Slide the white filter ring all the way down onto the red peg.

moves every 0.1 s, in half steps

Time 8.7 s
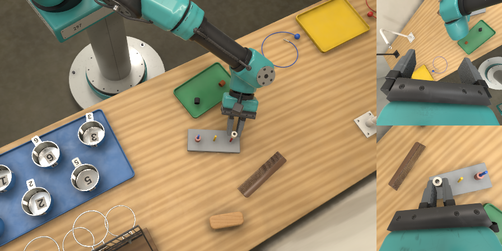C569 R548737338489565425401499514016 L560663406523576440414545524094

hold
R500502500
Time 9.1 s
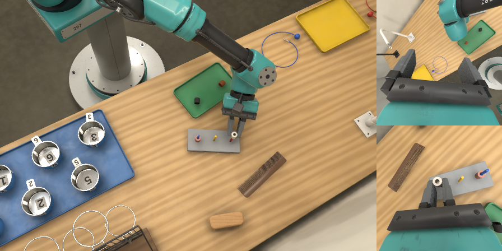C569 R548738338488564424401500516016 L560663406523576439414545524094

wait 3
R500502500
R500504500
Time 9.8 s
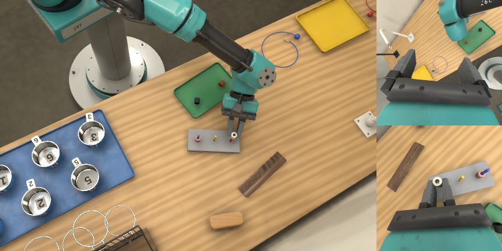C569 R548739338488564424401500516016 L560663406523576439414545524094

R500504500
R500504500
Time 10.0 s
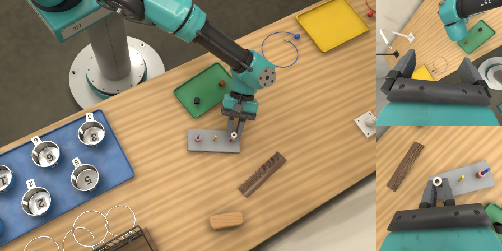C569 R548739338488564424401500516016 L560663406523576439414545524094

R500506500
R500506500
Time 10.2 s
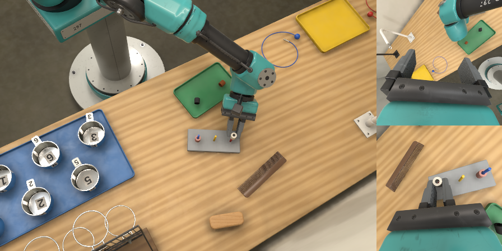C569 R548740338488564424401500516016 L560663406523576439414545524094

R498506499
R500508500
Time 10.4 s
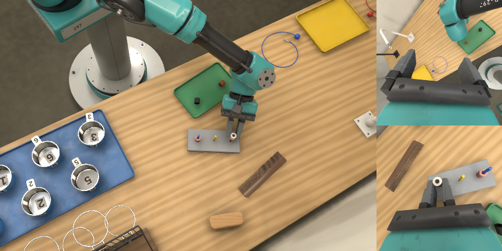C569 R548740338488564424401500516016 L560663406523576439414545524094

R500510500
R500512500
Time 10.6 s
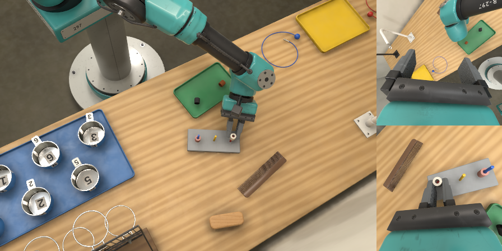C569 R548742338488564424401500516016 L560663406523576439414545524094

R500510500
R500510500
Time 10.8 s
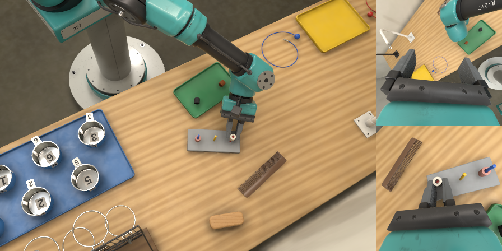C569 R548743338488564424401500516016 L560663406523576439414545524094

R500510500
R500512500
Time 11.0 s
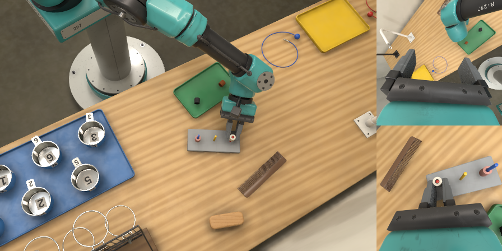C569 R548744338488564424401500516016 L560663406523576439414545524094

R500508500
R500504500
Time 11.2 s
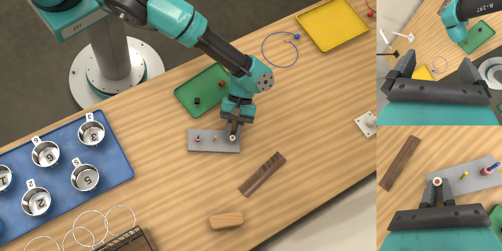C569 R548745338488564424401500516016 L560663406523576439414545524094

hold
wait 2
R500500500500500500517
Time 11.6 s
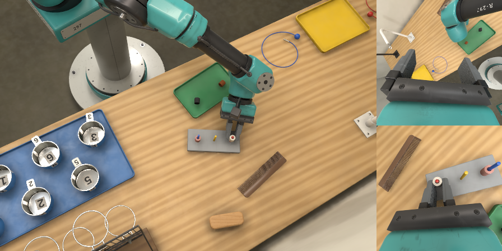C569 R548745338488564424401500516016 L560663406523576439414545524094

hold
hold
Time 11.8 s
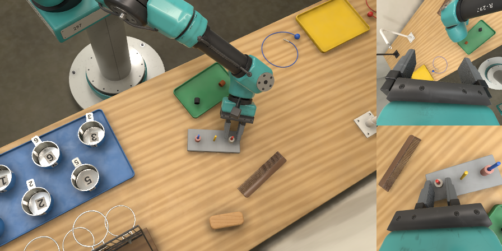C569 R548745338488564424401500516031 L560663406523576439414545524094

hold
R499494502
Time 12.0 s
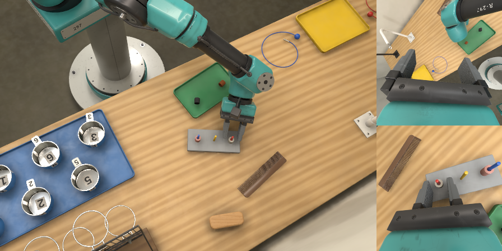C569 R548745338488564424401500516033 L560663406523576439414545524094

R500480506
R502458513
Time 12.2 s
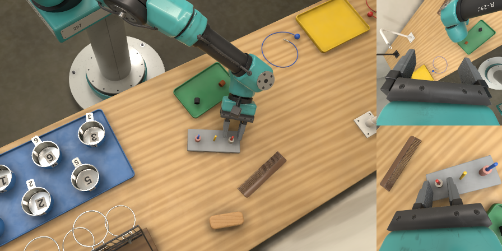C569 R548743338488564424401500516033 L560663406523576439414545524094

R505436523
R506422533
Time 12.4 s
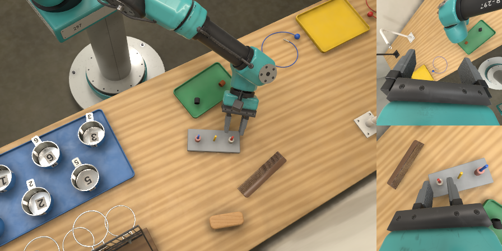C569 R549736341488564424401500516033 L560663406523576439414545524094

R507418544
R508428547
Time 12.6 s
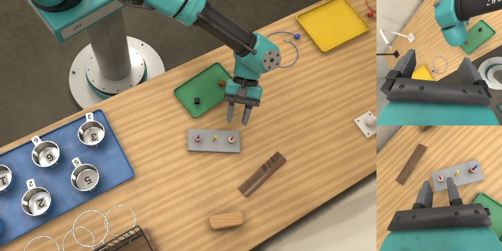C569 R549727345488564424401500516033 L560663406523576439414545524094

R507450542
R505470529
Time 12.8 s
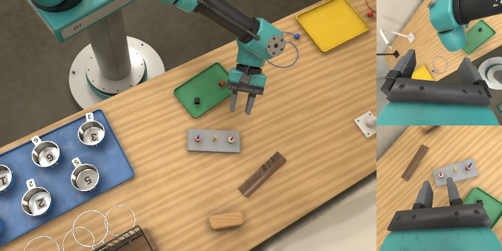C569 R550721350488564424401500516033 L560663406523576439414545524094

R503488511
hold
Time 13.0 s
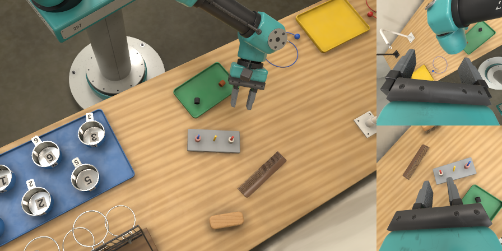C569 R550720352488564424401500516033 L560663406523576439414545524094

hold
hold
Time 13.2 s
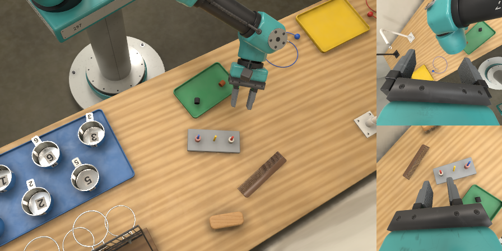C569 R550719352488564424401500516033 L560663406523576439414545524094

hold
hold
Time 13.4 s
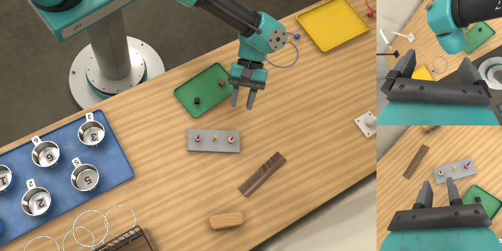C569 R551720352488564424401500516033 L560663406523576439414545524094

hold
hold
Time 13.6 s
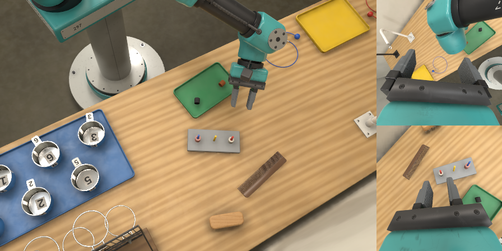C569 R551720352488564424401500516033 L560663406523576439414545524094

hold
hold
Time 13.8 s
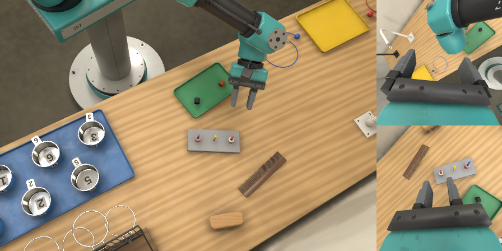C569 R551720352488564424401500516033 L560663406523576439414545524094

done
